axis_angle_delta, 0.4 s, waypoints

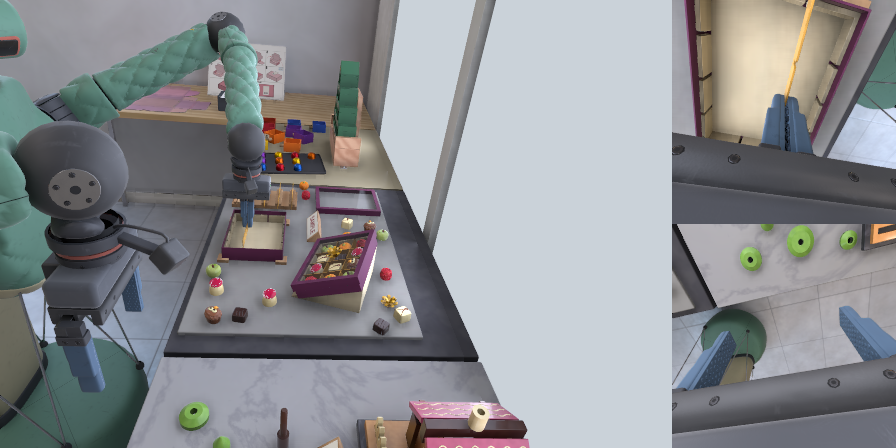R 545 -564 1052, 0 0 -100, 0 -100 0, 110. L 626 -5 884, 0 -3 -100, -100 0 0, 2. Base. Camera 745 -923 1428, 10 86 -50, 99 -6 9

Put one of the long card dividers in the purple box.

right position: 0.0 0.0 0.0; rotation: -0.53 -0.83 -0.18 0.1
left position: 0.0 -0.3 -1.9; rotation: 1.00 -0.06 0.00 1.5; gripper: 0.0
base: 0.0 0.0 0.0
